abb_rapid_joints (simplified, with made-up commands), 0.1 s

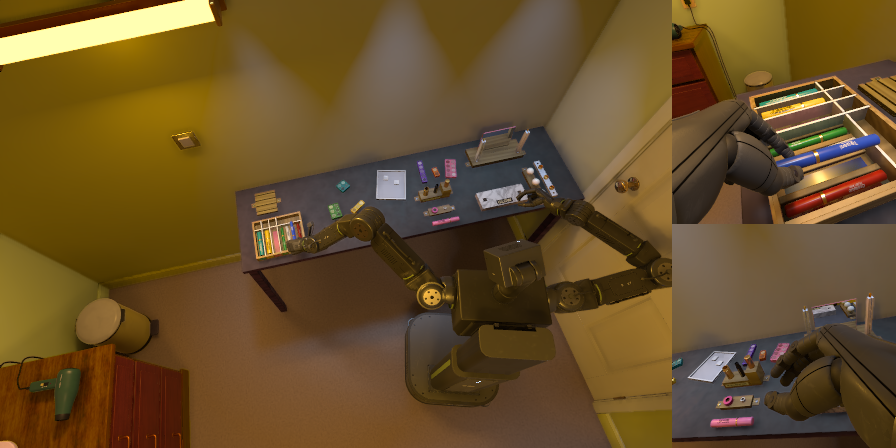R joints 102 79 -90 132 89 -35 78, 450 -139 267, 0 82 -58, 100 0 0, 14, tips 13 26 104, 20 52 105, 5 52 106, -9 33 56, -18 33 50. L joints -53 140 -51 88 162 15 91, 348 749 64, 52 18 -83, 33 -95 0, 3, tips 14 -27 104, 13 -49 106, 6 -37 56, -8 -35 50, -18 -34 45. Torso joints 622. Base. Camera -332 388 1586, 45 11 -89, 7 -99 -8
T_ROB_R: MoveAbsJ [102.0,78.8,-90.3,131.9,89.1,-34.8,78.4], v10, fine, tool0;
T_ROB_R: g_MoveTo 13.5;
T_ROB_R: Set_thumb [12.9,26.2,104.4];
T_ROB_R: Set_index [19.9,52.2,105.2];
T_ROB_R: Set_middle [5.3,52.4,105.8];
T_ROB_R: Set_ring [-8.5,33.4,55.5];
T_ROB_R: Set_little [-18.3,33.3,49.8];
T_ROB_L: MoveAbsJ [-53.1,140.3,-51.1,88.1,162.4,15.5,90.8], v10, fine, tool0;
T_ROB_L: g_MoveTo 3.0;
T_ROB_L: Set_thumb [13.6,-27.5,104.4];
T_ROB_L: Set_index [13.5,-48.9,106.0];
T_ROB_L: Set_middle [5.6,-37.2,56.2];
T_ROB_L: Set_ring [-8.2,-34.7,50.0];
T_ROB_L: Set_little [-18.4,-34.0,45.1];
Set_torso [621.5];
Set_base [0.0,0.0,0.0];

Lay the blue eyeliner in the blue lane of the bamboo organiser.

T_ROB_R: g_MoveTo 14.0;
T_ROB_R: Set_thumb [12.9,26.3,104.4];
T_ROB_R: Set_index [19.8,52.5,105.3];
T_ROB_R: Set_ring [-8.5,33.3,55.5];
T_ROB_R: Set_little [-18.1,33.3,49.9];
T_ROB_L: MoveAbsJ [-53.2,140.1,-51.0,88.0,162.4,15.5,90.7], v10, fine, tool0;
T_ROB_L: g_MoveTo 0.0;
T_ROB_L: Set_thumb [13.8,-34.2,102.6];
T_ROB_L: Set_index [14.5,-42.0,104.0];
T_ROB_L: Set_middle [5.6,-37.3,56.4];
T_ROB_L: Set_ring [-8.2,-34.5,50.5];
T_ROB_L: Set_little [-18.2,-34.0,44.7];
Set_base [0.0,-0.1,0.0];
